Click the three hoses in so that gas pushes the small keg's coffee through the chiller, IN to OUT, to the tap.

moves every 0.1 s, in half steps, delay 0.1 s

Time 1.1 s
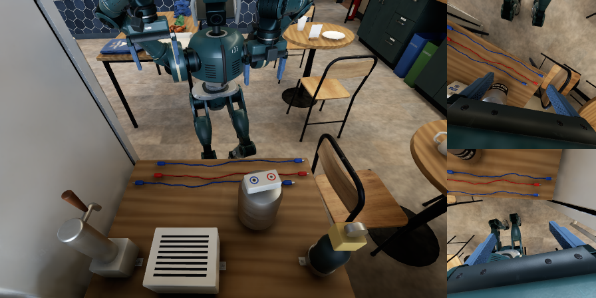C548 R448573412500600500403500474110e401547463 L534590412500600499597500526110e570550476

hold
B504501503
B514503511
B527507523
B540511534
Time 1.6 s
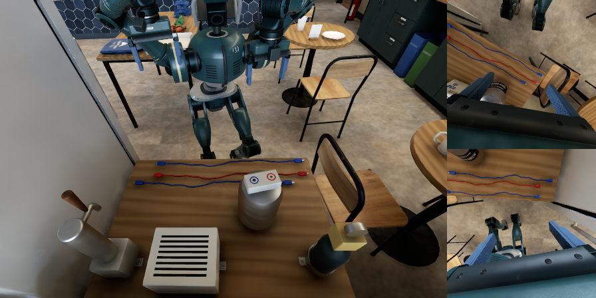C548 R452573409500600500404500472110e403547460 L538589410500600499596500528110e572550475

B550514542
B558516548
B561518551
B561518551
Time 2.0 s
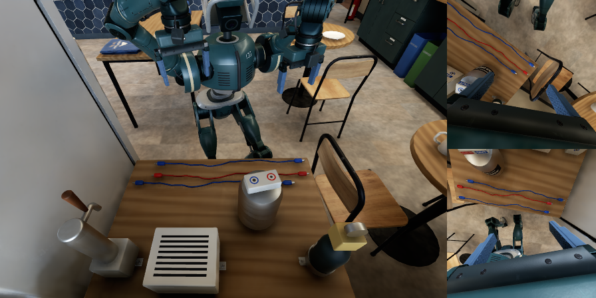C548 R478573385500600500408500460110e421547433 L563590398500600499592500540110e587550468

B558517549
B551514543
B542512536
B529508526
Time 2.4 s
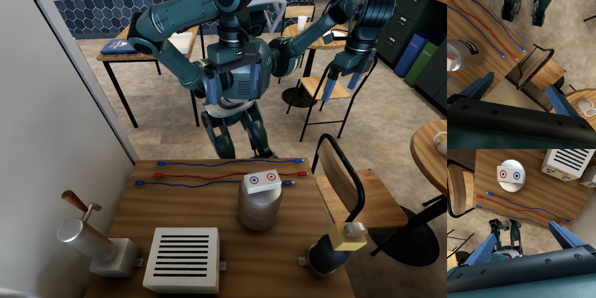C548 R510573364500600500414500448110e448547403 L593590388500600500585500552110e607550460

B515504514
hold
hold
hold
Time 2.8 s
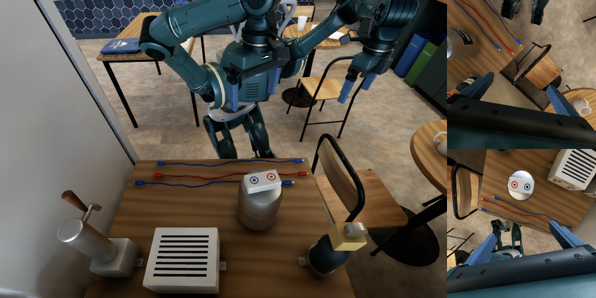C548 R519573360500600500416500445110e458547393 L600590387500600500583500555110e614550459

hold
hold
hold
R501520502500502500460
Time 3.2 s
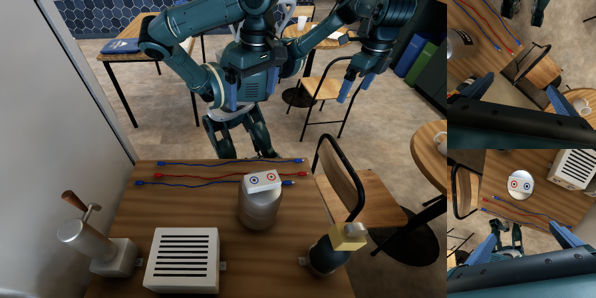C548 R518573360500600500416500445110e457547394 L600590387500600499584500555110e614550459

R497544505497508499460
R485566507495526497460
R471578507492544496460
R456584507490556495460
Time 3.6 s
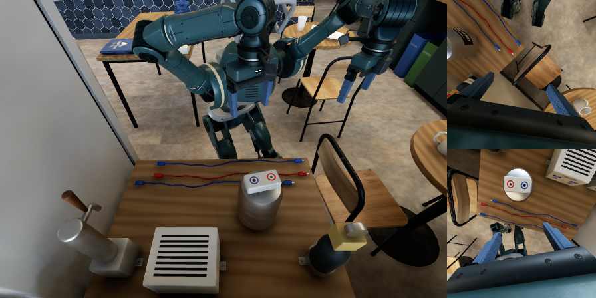C548 R516583361501600497410500456082e453549394 L600590387500600499584500555110e614550459

R444584507488562495460
R433582508487566498467
R427578508487566500500
R419578509488566502500
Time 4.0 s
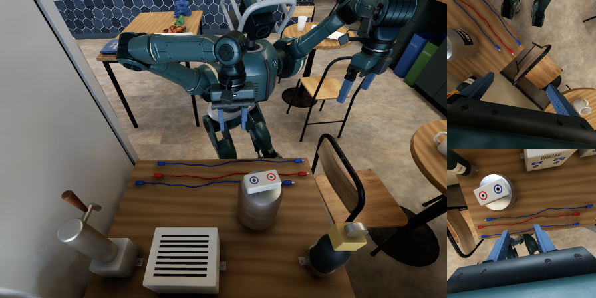C548 R504601362500599488400500500046e438557398 L600590387500600499584500555110e614550459

R413576509489564504500
R406574509489564506500e438560530
R401574510488564508500e443560539
R396572510488564508500e450548554
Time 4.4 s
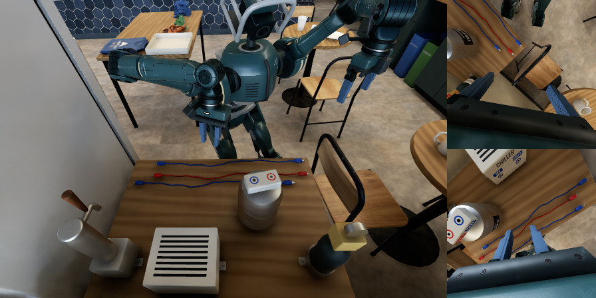C548 R485617364491598481411500545035e424569403 L600590387500600499584500555110e614550459

R392570511490562509500e461522571
R386570511493562511500e476494585
R380570513493560511500
R378568513493558513500
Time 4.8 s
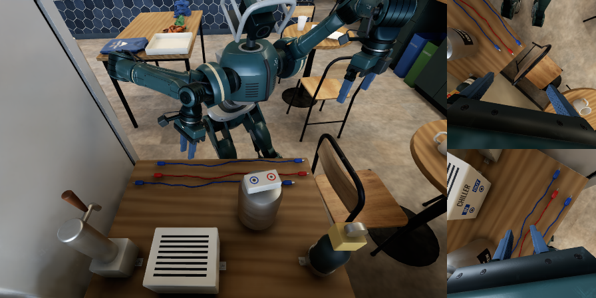C548 R463632366477596482439500579035e415575417 L600590387500600499583500555110e614550459

R376566514495556512500
R376566514497552511500
R378564511497548511500
R376566512497544511500
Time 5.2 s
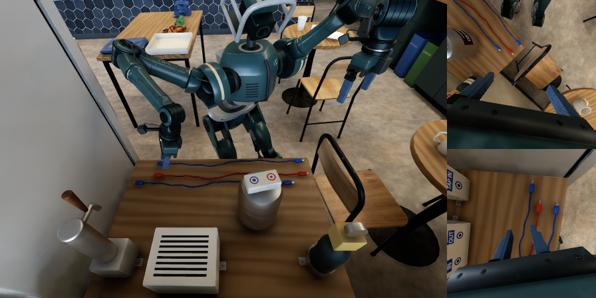C548 R439647369465593491473500596035e415571429 L600590387500600499584500555110e614550459

R378564513499540511500
R388562512499532509500
R402558508500522506500
R418554507499512504500
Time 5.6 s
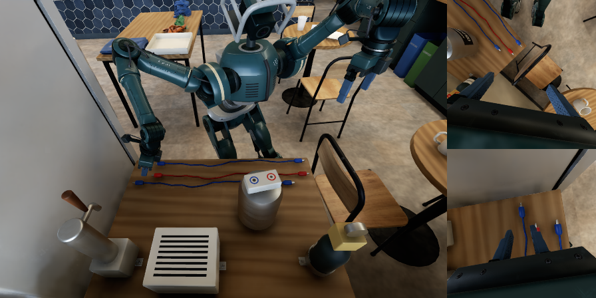C548 R416661371459591499499500600035e415571430 L600590387500600499584500555110e614550459

R439548505
R463536503501502502500e493516490
R482526502
R494514500
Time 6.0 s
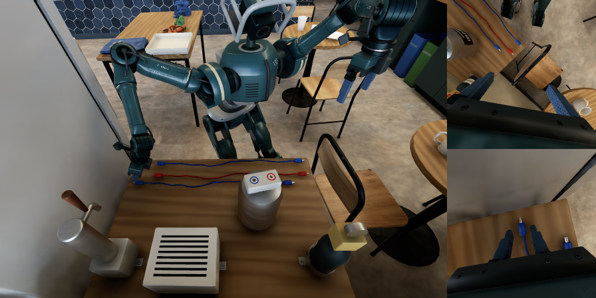C548 R405670372458591502503499600035e414574428 L600590387500600499584500555110e614550459

hold
R498500501
hold
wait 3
R499518498499500498500
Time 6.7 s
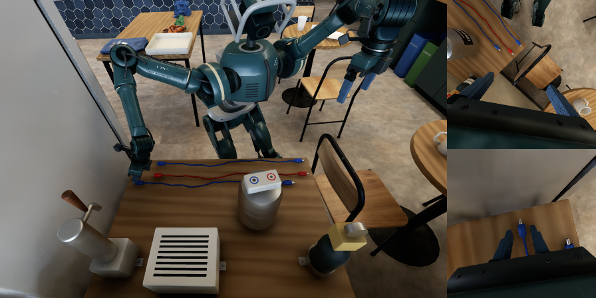C548 R405672371457590501503500600035e414575427 L600590387500600499584500555110e614550459

R499536496499502496500
R499548496
R499546498
R500536500
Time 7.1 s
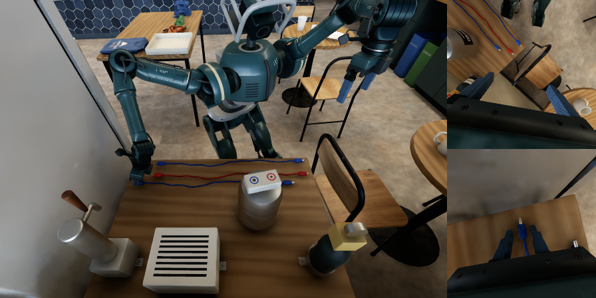C548 R404679371459591501504500600035e413577424 L600590387500600499584500555110e614550459

R500524500
hold
R500504500
hold
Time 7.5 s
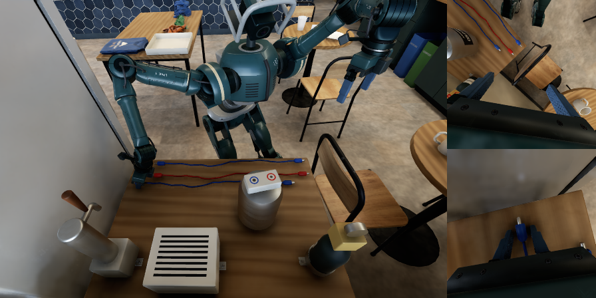C548 R404684371459591501504500600035e412580420 L600590387500600499584500555110e614550459

hold
R500500500500500500464
hold
hold
hold
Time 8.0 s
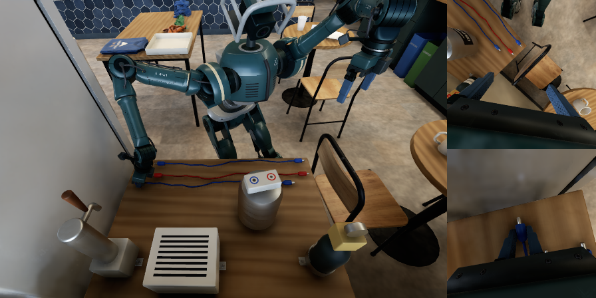C548 R404684371459591501504500600019e412580420 L600590387500600499584500555110e614550459

hold
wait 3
R504478499
R512456492500498500500
R541438479500486500500e502486520
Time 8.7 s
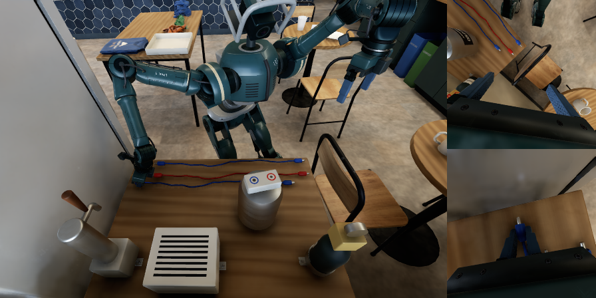C548 R405682371459591501504500600018e413579421 L600590387500600500584500555110e614550459

R573438460500472500500
R595450449500454500500
R604470444500440500500
R608484445500434500500
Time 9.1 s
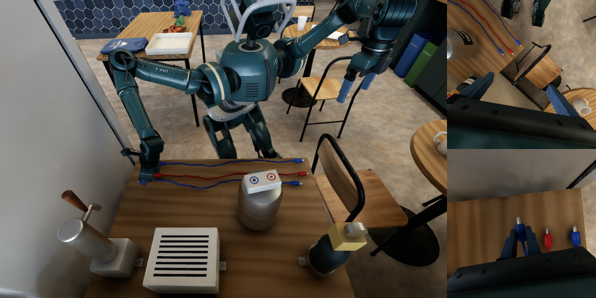C548 R418670364459591493484500599018e413577422 L600590387500600499584500555110e614550459

R607490445500432500500
R605494446500430500500e498532459
R603496449500430500500e498538459
R603496449499432498500
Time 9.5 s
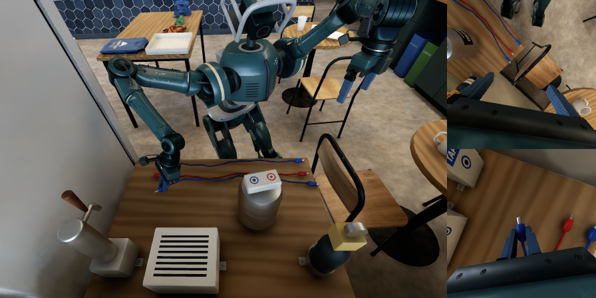C548 R440667352466591475439500580018e413581414 L600590387500600499584500555110e614550459

R603496449499432498500
R607500445497432499500
R606504444498434501500
R600508443500440500500
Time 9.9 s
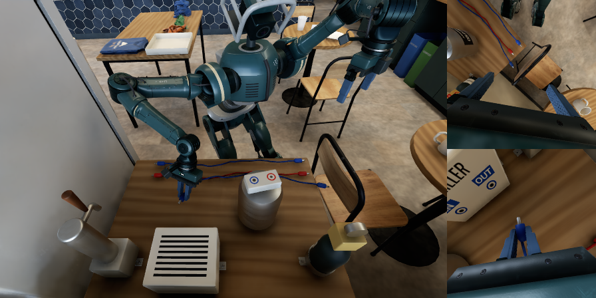C548 R462667342483591462409500541018e414590403 L600590387500600499584500555110e614550459

R589512445500448500500
R569520447497464499500
R548528451497480499500
R524528463500492500500
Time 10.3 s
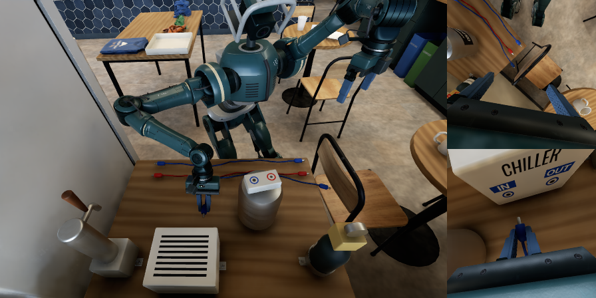C548 R481669330498591458400500505018e419604391 L600590387500600499584500555110e614550459

R511522476
R503512489
hold
hold
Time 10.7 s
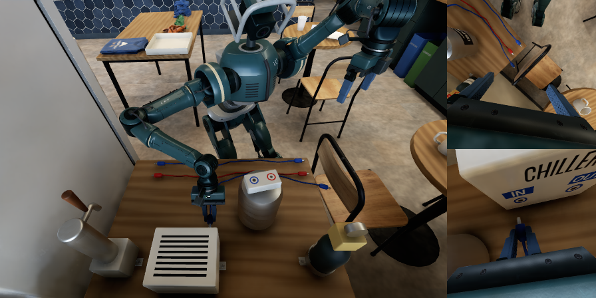C548 R484674324499591458400500501018e422611387 L600590387500600499584500555110e614550459

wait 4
R500498500
hold
hold
hold
R491496492
R484494484
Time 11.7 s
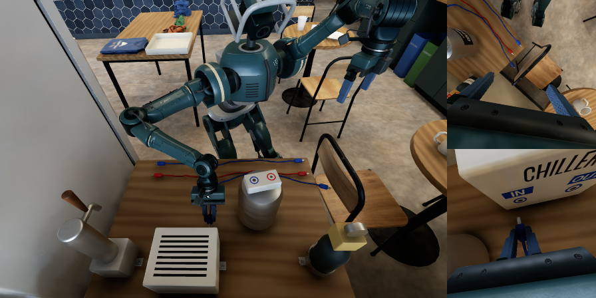C548 R484674324499591458400500502018e422610387 L600590387500600499584500555110e614550459

R485494478
R490498476
R495498478
R498500480
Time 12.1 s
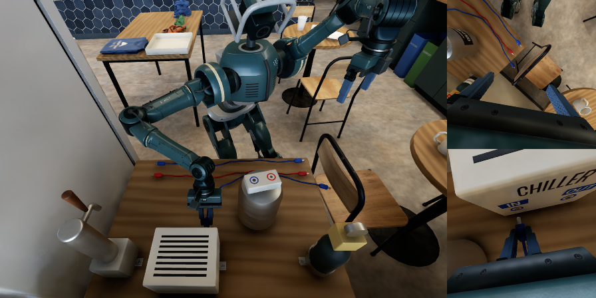C548 R481673320499591458400500502018e422610387 L600590387500600499584500555110e614550459

R498500482498500501500
R500500481
R500500479496500499500
R500500479
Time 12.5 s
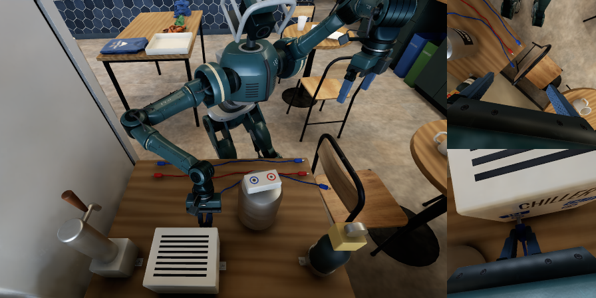C548 R481673316499590457400500501018e423612385 L600590387500600499584500555110e614550459

R499498484
R498498488
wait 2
R498498482494500500500
R498498473
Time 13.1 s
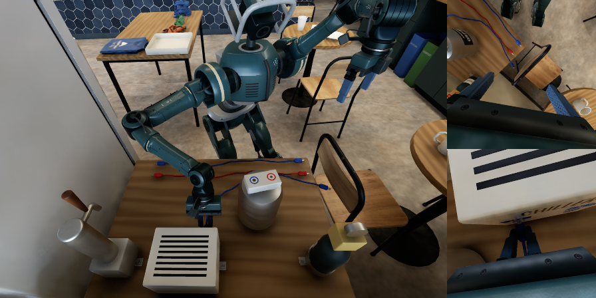C548 R481673315500590457400500501018e424613385 L600590387500600499584500555110e614550459

R499498469
R497498465496502499500
R497498470492502500500
R499500475487500500500
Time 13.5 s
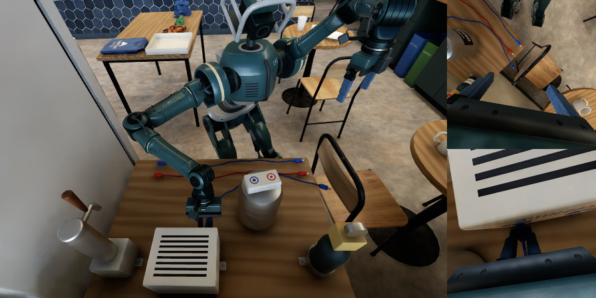C548 R481673313499591458400500501018e424615384 L600590387500600499584500555110e614550459

R498498480489500499500
R498498488496500499500
R499498496500500500500
R499496503502500499500
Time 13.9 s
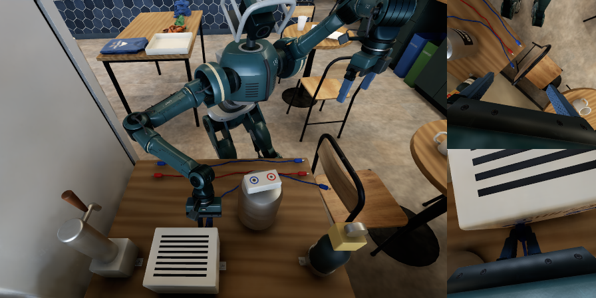C548 R481673313499590457400500502018e424614384 L600590387500600499584500555110e614550459

R499496504502500499500
hold
hold
R499496504500500500518 L499518496500500500460
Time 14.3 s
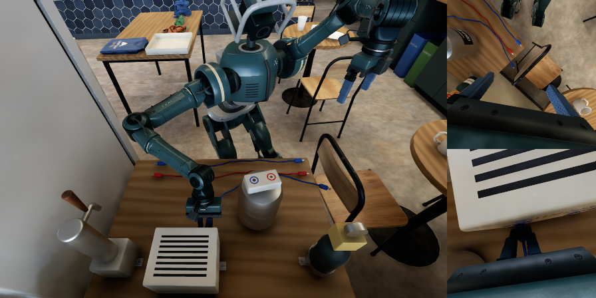C548 R481673313499591458400500502018e424614384 L600590386500600500583500555110e614550459

L499540490497496499460
L502570479494488495460
R501498502 L502592468489478493460e506508492
R500482508 L503610461486470488460
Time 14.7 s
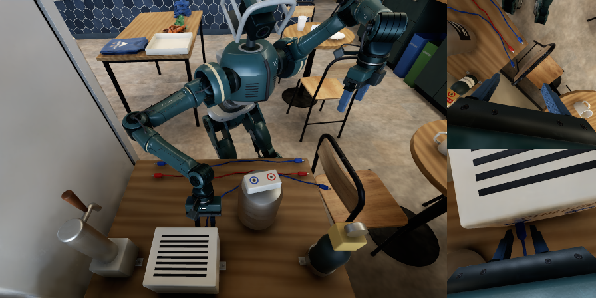C548 R481672314499591458400500502036e424614384 L600600383503600497580500560082e615551458

R499458517 L502616460483466485460
R500426525 L502620460482464483467e490522463
R501400531 L504620459484462482500e487532452
R501388525 L504620461485462480500e484544442
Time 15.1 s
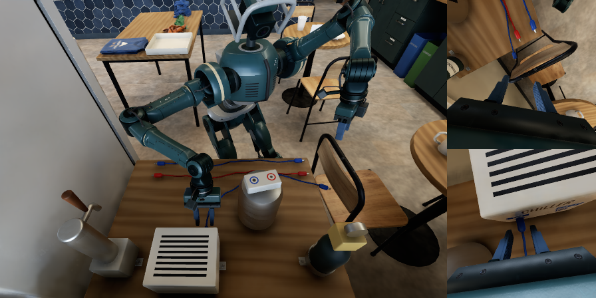C548 R481661318499591458400500502036e422610386 L601625375516598488563500578046e614554453

R500394515 L503618463487464479500e487558437
R500410508 L504618465488466481500e490574434
R502428506 L502616466490470482500e488584435
R499450504 L502610472493476485500e488586443
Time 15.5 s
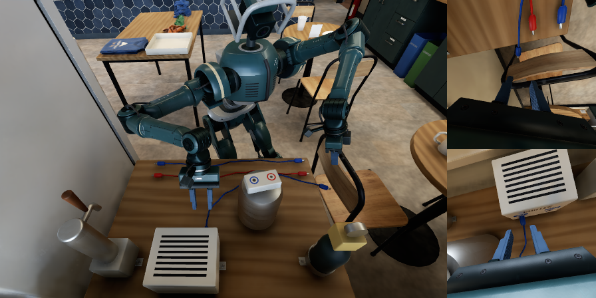C548 R481640321499591458400500501036e422607387 L602650367533593485541500591035e611566440

R499468504 L502596479494482489500e494584456
R501484502 L502578487496490493500e504572472
L500562492e511564482
L499546496
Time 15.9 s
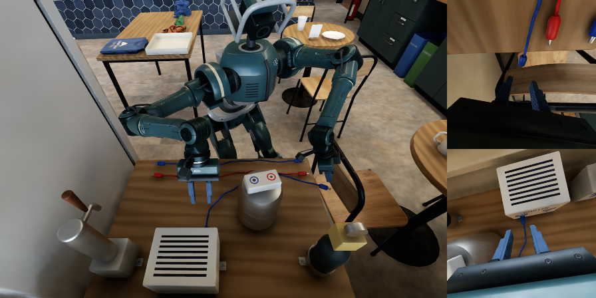C548 R481634322500591458400500501036e423609385 L602669363541590487531500595035e610584430

L501530497
L502514499
L500506500
hold
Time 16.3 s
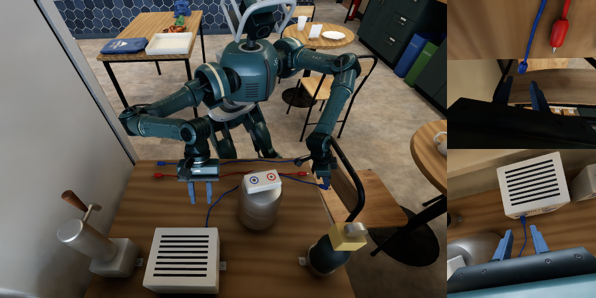C548 R481634322499591458400500501036e423609385 L602674363541590487531500595035e611590428

hold
hold
L500506500502500508500
L499516498505500515500
L499528498507500523500
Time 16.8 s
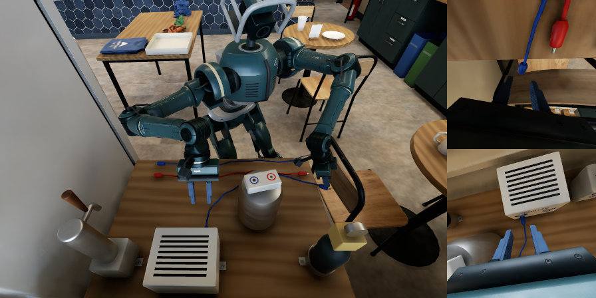C548 R481634322499591458400500501036e423609385 L602675363539591487531500595035e612591428

L499538498507500523500
L500542500505500517500
L500540500503500510500
L500530500
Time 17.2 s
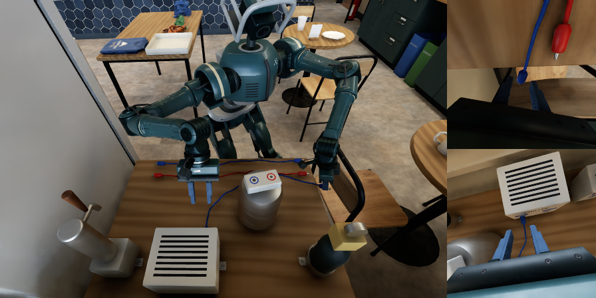C548 R481634322499591458400500501036e423609385 L602682362525596491531500595035e616597429

L500520500
L500510500
hold
hold
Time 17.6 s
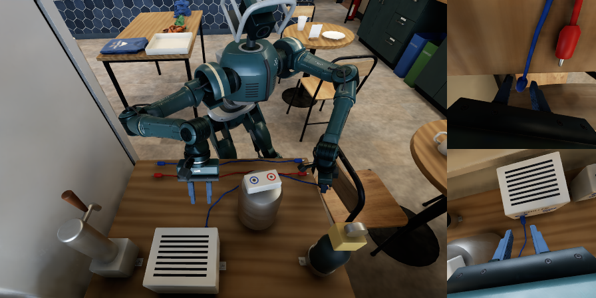C548 R481634322499591458400500501036e423609385 L602687362524597492531500595035e616601428

L500500500500500500464
hold
hold
hold
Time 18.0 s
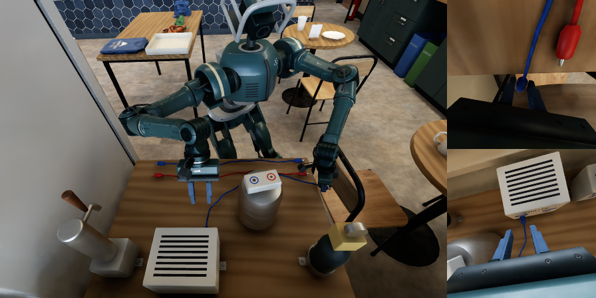C548 R481634322499591458400500501036e423609385 L602687362524597492531500595020e616601428

hold
hold
L497478503
L490454509
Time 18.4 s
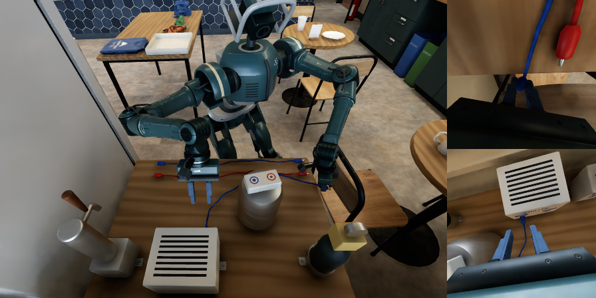C548 R481634322499591458400500501036e423609385 L602687362524597492531500595018e616601428

L473424521501496504500
L453406531506490511500
L430396537508480525500
L410396535510470539500
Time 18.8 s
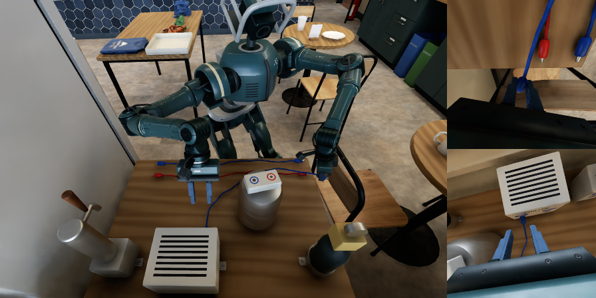C548 R481634322499591458400500501036e423609385 L595670367519598495526500596018e617592431

L400402523509464549500e511472515
L396406510507460555500e511482513
L396408495503458556500e512492513
L397410484499458557500e511498509
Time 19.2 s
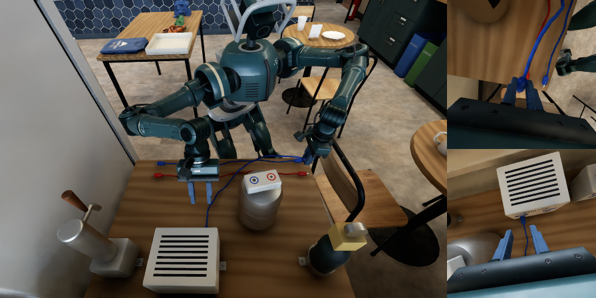C548 R481634322499591458400500501036e423608385 L574650371485599500500501600018e620585435

R500500500 L399412471493460557500
L401414460488460556500
L402416449486458555500
L403416438481458554500
